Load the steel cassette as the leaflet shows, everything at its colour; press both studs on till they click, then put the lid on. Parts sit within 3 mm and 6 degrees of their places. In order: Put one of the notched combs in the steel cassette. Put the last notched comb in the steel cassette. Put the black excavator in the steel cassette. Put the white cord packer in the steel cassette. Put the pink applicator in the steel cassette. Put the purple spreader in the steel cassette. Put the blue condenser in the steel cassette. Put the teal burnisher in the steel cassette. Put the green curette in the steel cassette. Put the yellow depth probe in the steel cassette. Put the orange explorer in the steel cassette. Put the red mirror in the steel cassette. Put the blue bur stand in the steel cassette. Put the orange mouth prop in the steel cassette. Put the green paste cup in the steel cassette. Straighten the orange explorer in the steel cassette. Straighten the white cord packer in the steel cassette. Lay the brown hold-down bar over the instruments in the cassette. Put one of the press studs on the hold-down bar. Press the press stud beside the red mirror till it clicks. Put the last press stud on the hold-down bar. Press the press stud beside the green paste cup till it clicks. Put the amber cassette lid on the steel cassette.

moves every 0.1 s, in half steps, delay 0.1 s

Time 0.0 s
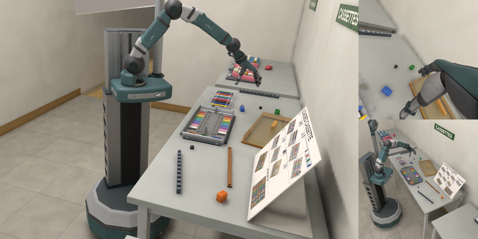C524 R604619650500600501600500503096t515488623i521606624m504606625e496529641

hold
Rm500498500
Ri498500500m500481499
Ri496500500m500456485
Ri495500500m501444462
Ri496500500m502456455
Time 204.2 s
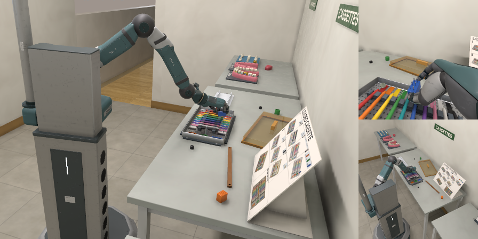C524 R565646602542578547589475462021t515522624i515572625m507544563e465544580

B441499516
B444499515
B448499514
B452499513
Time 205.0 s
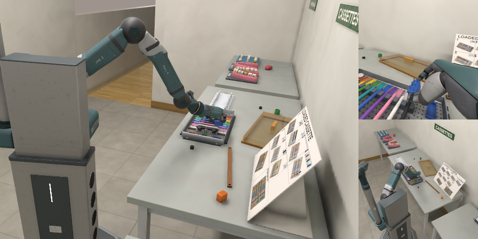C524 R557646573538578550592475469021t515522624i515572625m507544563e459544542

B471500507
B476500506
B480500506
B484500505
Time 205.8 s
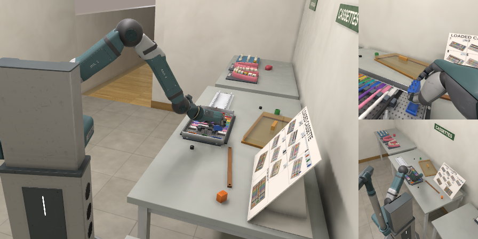C524 R555646562537578551592475472021t515522624i515572625m507544563e458544526

hold
hold
R499508499497498500500 B500500500
R496518496496498499500
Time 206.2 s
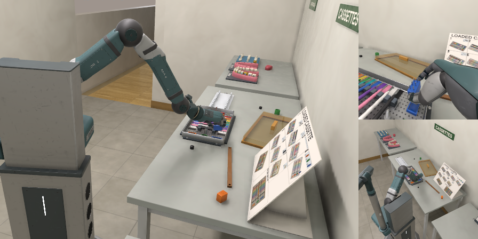C524 R555646562537578551593474472021t515522624i515572625m507544563e458544526

R496522496494498497500
R496520496496498499500
R499520499497498500500
R499522499
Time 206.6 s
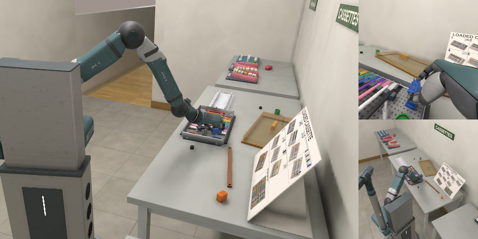C524 R554650561537579549593473474021t515522624i515572625m507544563e459546526

R500522500
R500518500
R500514500
R500510500
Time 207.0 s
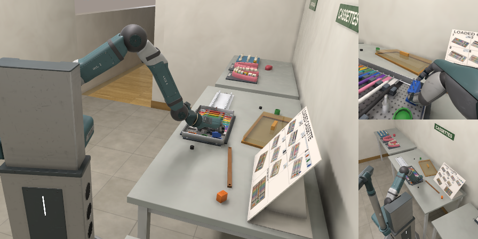C524 R554654561537579549593473475021t515522624i515572625m507544563e462548527

R501504504
R503502508
R497500508500498500500
R494502506
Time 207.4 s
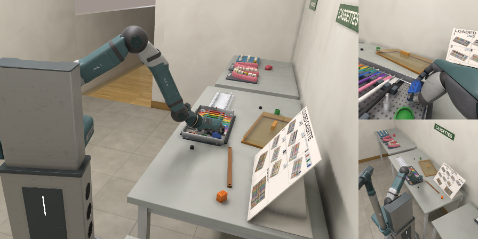C524 R554655562536579549593473475021t515522624i515572625m507544563e462549527

R497504503497500508500
R504506501496500516500
R506508500494500520500
R506508497493500521500
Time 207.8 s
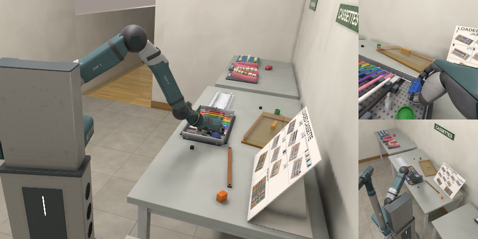C524 R554656562531582547595479476021t514523624i515573626m507544563e462549527

R506508494493502521500
R504508493494502520500
R503508492496502513500
R501506493
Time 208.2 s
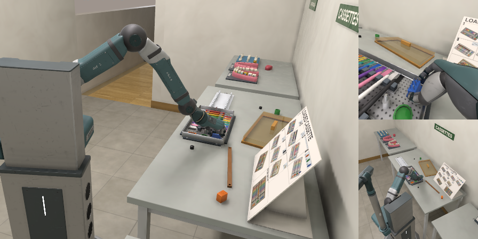C524 R555657561519588544597491476021t516523624i515573626m507544563e461548527

R499506493
hold
hold
hold
R500488497
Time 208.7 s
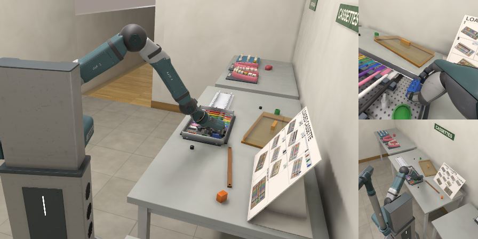C524 R555657561519588543597492476021t517523624i515573626m507544563e461548527

R497468500
R490444510501500499500
R476432527503496497500
R456446552504492499500
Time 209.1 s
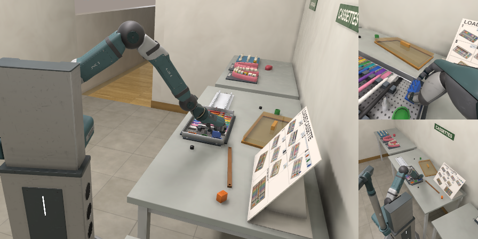C524 R554652561519588544597492476021t516523624i515573626m507544563e458544526

R439470575507488499500
R431490586507486499500
R428498589507484499500
R427500591507484499500
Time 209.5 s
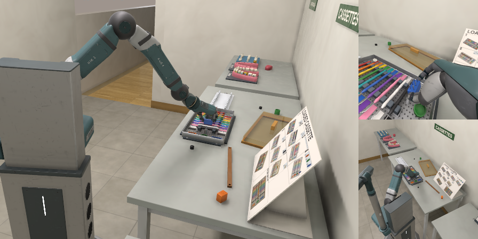C524 R543644575517586548598491482021t516523624i515573626m507544563e450538530

R425500592507484499500
R425500592507484499500
R425502592508484500500
R425502592507484501500
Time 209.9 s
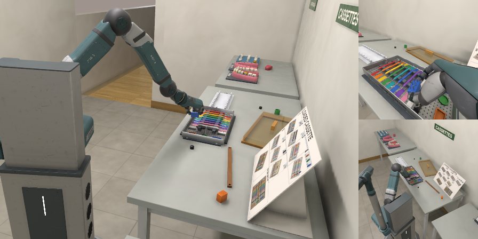C524 R528644593512583554599490493021t516523624i515573626m507544563e445536537

R428500592507482501500
R427500591507482501500t499510498m500501500
R425500592508482500500
R425500592508482500500
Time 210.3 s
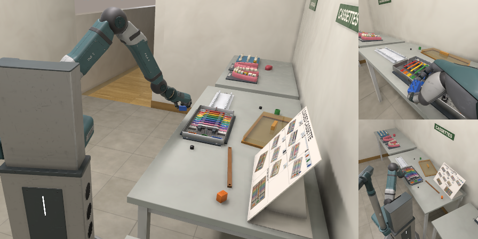C524 R513644612505581559599491505021t516523624i515573626m507544563e441536544

R425502592507482501500
R425500589507484501500
R427500591508484503500
R427500591507484501500
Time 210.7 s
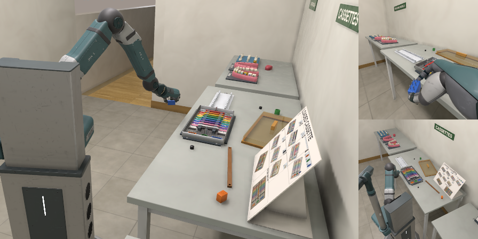C524 R498644631497577563598490517021t514523624i515573626m507545563e436538551

R427500591507484501500
R425500589508484503500
R425500589508484503500
R425500589508484503500
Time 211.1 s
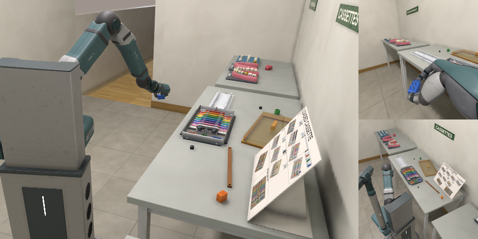C524 R484644650488574566596491527021t514523624i515573626m507545563e432541559

R425500589507486504500
R425500589507486504500
R428500586506486503500
R432502582506488503500
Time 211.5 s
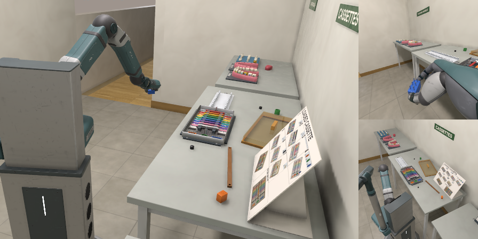C524 R468644669480570568593491537021t514523624i515573626m507545563e427546568

R441502574506490503500t502510498
R458510551506494503500
R476518527504496501500
R489516511
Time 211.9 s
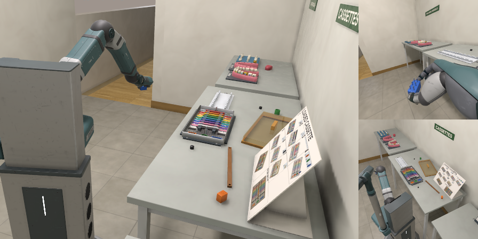C524 R457645684473567569590492543021t515523624i515573626m507545563e423553574

hold
hold
hold
B498500497
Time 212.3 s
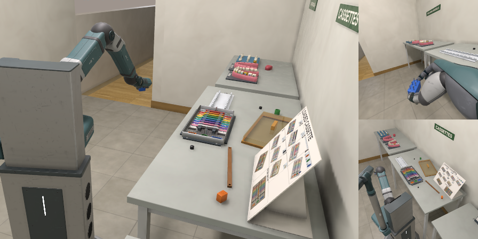C524 R455647685472567569589491544021t515523624i515573626m507545563e423555576

B493500489
B486500477
R503498497 B478501463
R503498497 B471501451
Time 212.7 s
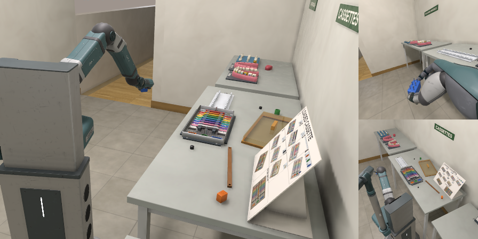C524 R461647681474567570591491541021t515523624i515573626m507545563e425555572

R503498497 B464502441
B459502434
B455503427
R501498499 B452503423
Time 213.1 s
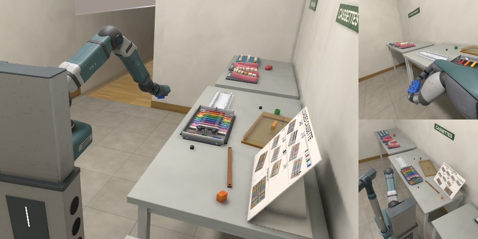C524 R489647654486567573596491526021t515523624i515573626m507545563e436555553

B451504420
B451504419
B451504420
B453504426
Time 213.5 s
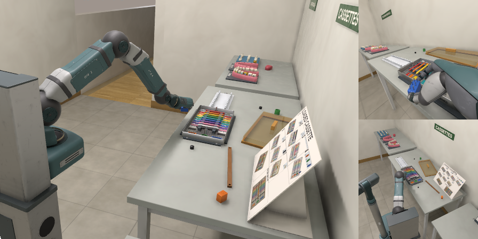C524 R522647608504567574600491503021t515523624i515573626m507545563e447555522

R499500499500500500500 B457503432
B462503439
B467502448
R500500500 B473502458
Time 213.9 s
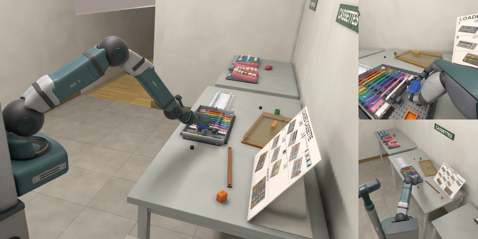C524 R540647561519567572598491483021t515523624i515573626m507545563e449555493

R499500501 B481501471
R500500503 B489501482
R501502504
R500502503
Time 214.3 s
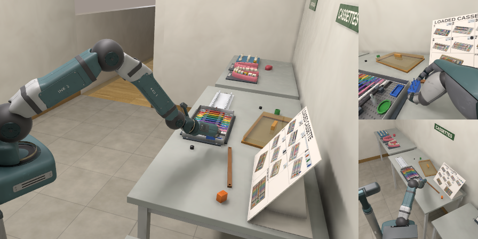C524 R545647539525567570596491474021t515523624i515573626m507545563e448555479

hold
hold
hold
hold
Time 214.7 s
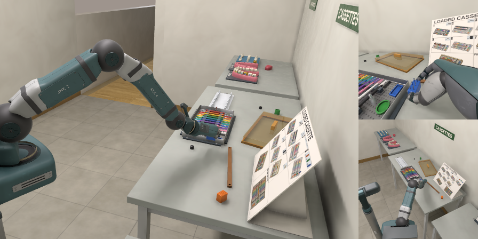C524 R545647539525567570596491473021t515523624i515573626m507545563e448555479

hold
hold
R503512494 B500500500
R504526487500502500500
R507540482500504500500
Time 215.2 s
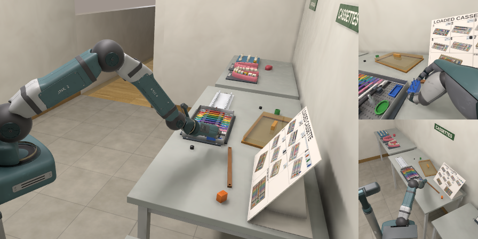C524 R545648538526567570596491473021t515523624i515573626m507545563e448555479

R507544479
R506540483
R504530490501502499500
R503524494
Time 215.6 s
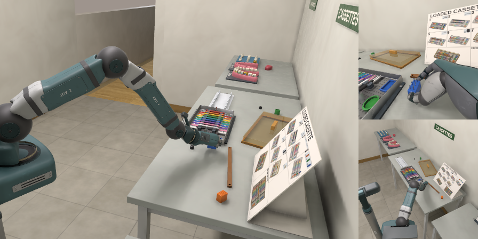C524 R546656535527567569595491471021t515523624i515573626m507545563e452560479

R500520497
hold
R499506499
R500506500499500501500
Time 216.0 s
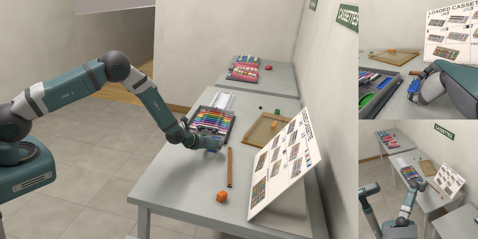C524 R547660534528566570595491471021t516523624i515573626m507545563e453563479

hold
Rt498510498
Rt499507499i501491499
Rt499503500i500497500
Rt500499500i500501500
Rt500497500i500503500
Rt500495500i500505500
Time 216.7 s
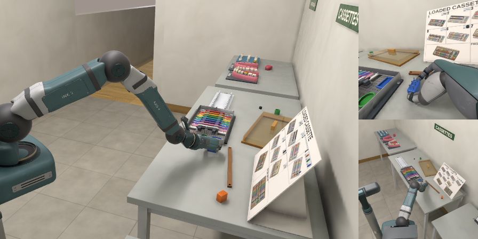C524 R547660534528566570595491471023t517522625i515574626m507545563e453563479

Rt499490500i500508500m500499505
Rt499493500i500506500m500500506
Ri500503500m500500506
Rt499499500m500500506
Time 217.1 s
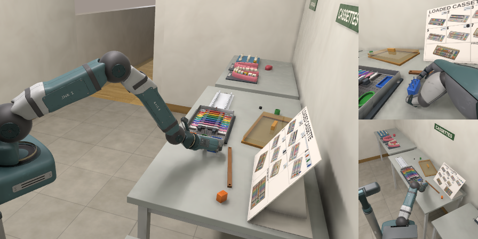C524 R547660534528566569595491471034t516514625i515581626m507544567e453563479

hold
R500496500m499499504
R500484500
R499466499
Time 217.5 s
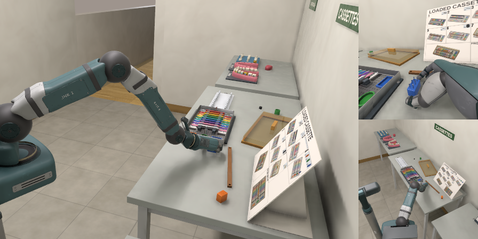C524 R547660534528566569595491471035t515513625i515581626m507544573e453563479

R497444492497500500500t500505499i500496499
R494432480494500500500t500502500i500498500
R483446449492502500500t500504500i500496500
R472470421487502499500t500499500i499500500
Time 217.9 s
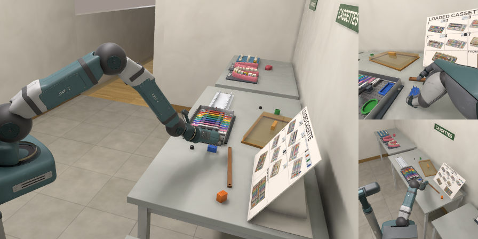C524 R546650532527568568595491471031t515515624i515579625m506544574e449555477

R466490404484504499500i500500499
R466496398483504500500i500501500
R466500398483506503500
R466500398484506501500
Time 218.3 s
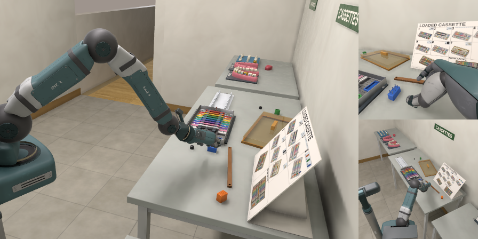C524 R540646513530574560594487469031t515515624i515579625m506544574e445545469

R464500397484506501500
R466500395483506503500
R467498397484508504500
R467498397484508504500
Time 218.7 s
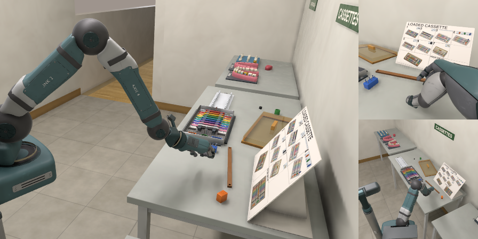C524 R532646492531581550593485467032t515515624i515579626m506544574e440537460

R466500395484508504500
R466500395484508504500
R467500394486510506500
R467498394486510506500
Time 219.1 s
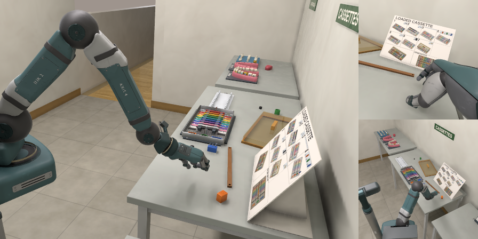C524 R524646471531586540591484463032t515515624i515579626m506544574e435532452

R467498397486510506500
R467500397486510506500
R467500394487512507500
R467500394487512507500
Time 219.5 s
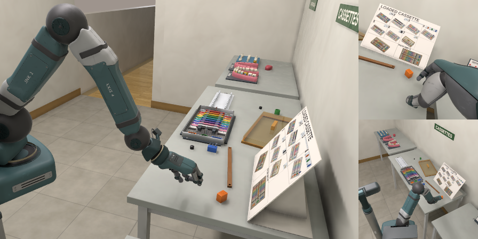C524 R517646449531591529589483458032t515515624i515579626m506544574e430528445

R466500393487512507500
R467500394487512510500
R466500393487514510500
R466498393489514509500
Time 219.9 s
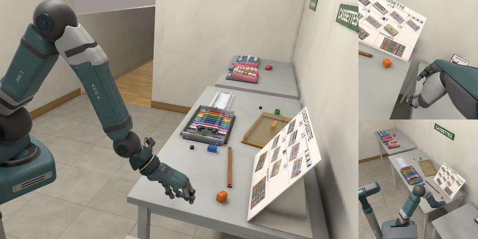C524 R510646428527595518586484452032t515515624i515579626m506544574e425526438

R466498393490514510500
R466498393490512510500
R467500391490512510500
R466500393492512511500
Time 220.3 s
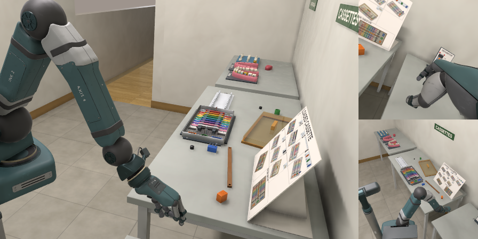C524 R502646406522597509582486445032t515515624i515579626m506544574e421525432

R466500393492512511500
R466498393492510511500
R464500391492510511500
R464500391493510513500
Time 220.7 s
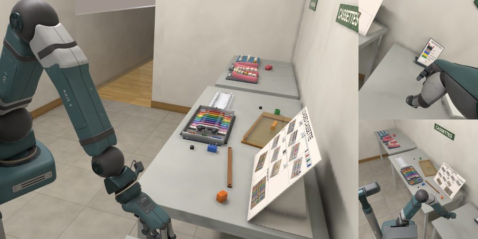C524 R495646385515599502578489439032t515515624i515579626m506544574e419526425

R467500400494510511500
R472498412494508508500
R476500434496506507500
R482500453497504506500
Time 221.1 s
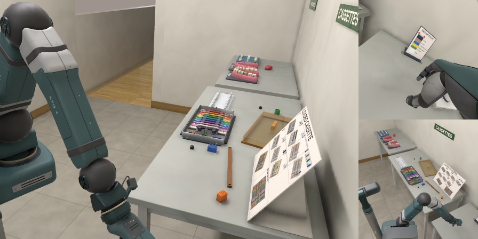C524 R488646365507600497575493434032t515515624i515579626m506544574e418528418

R491500475
hold
R499500499
hold
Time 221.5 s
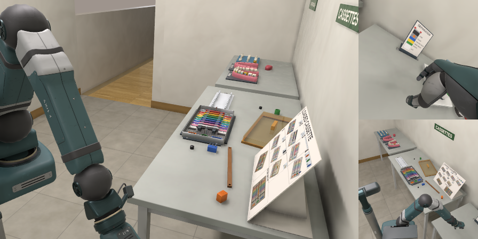C524 R486646358504600496574494433032t515515624i515579626m506544574e418528416

hold
hold
B501500504
B506500514
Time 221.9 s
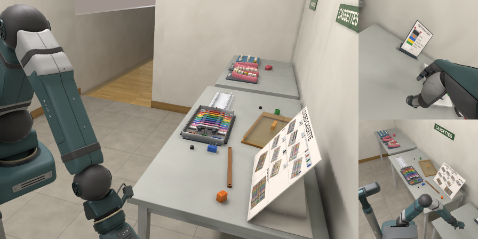C524 R486646358504600496574494433032t515515624i515579626m506544574e418528416

B512500529
B518501544
R503500503 B523501556
B527502565
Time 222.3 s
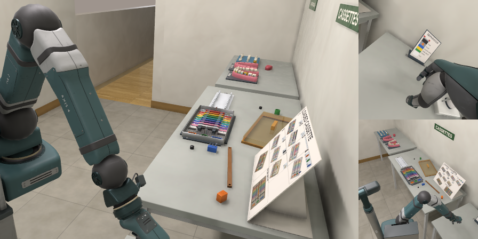C524 R497646374505600497580494440032t515515624i515579626m506544574e422528422

R500500503 B530502571
B531502575
B531502573
B529502570
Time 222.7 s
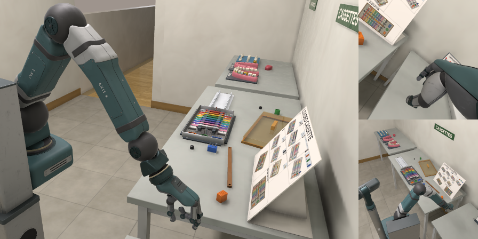C524 R514646411505600498591494458032t515515624i515579626m506544574e431528442

B526501562
B521501550
B516501538
B510500525
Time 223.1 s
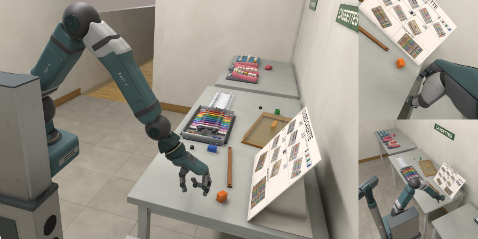C524 R522646443506600499596494474032t515515624i515579626m506544574e435528461

R500500497 B505500510
B507500501
B515500498
B527500497
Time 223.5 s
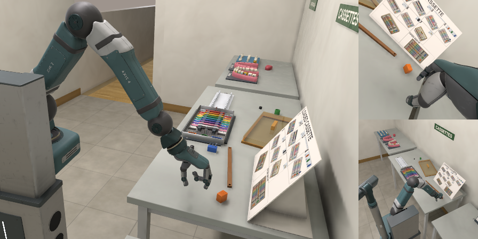C524 R523646449506600499597494477032t515515624i515579626m506544574e436528466

B537500496
B547500495
B554500495
B561500495
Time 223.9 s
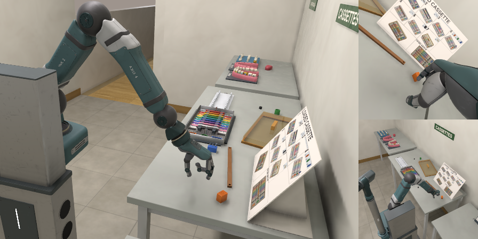C524 R527646465506600499597494476032t515515624i515579626m506544574e439528480

B566500494
B569500494
B570500494
B571500494
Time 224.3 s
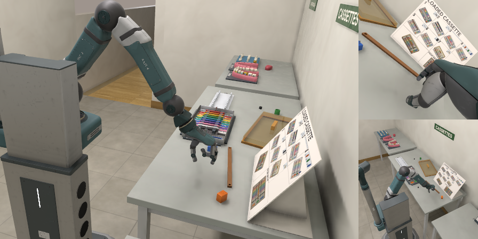C524 R533646490506600499596494474032t515515624i515579626m506544574e445528505

B569499494
B566500494
B561500496
B554500497
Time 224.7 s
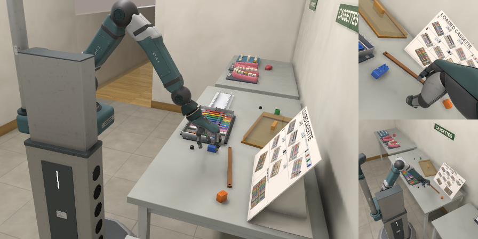C524 R540646515506600498596494473032t515515624i515579626m506544574e453528532

B546500496
B537500497
B527500497
B517500498
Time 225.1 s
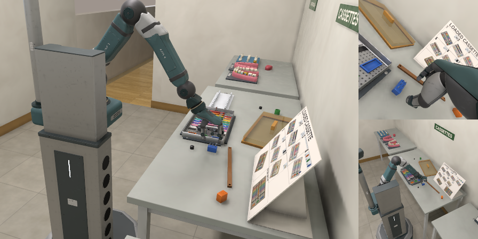C524 R545646531506600498596494472032t515515624i515579626m506544574e458528551

hold
hold
hold
hold
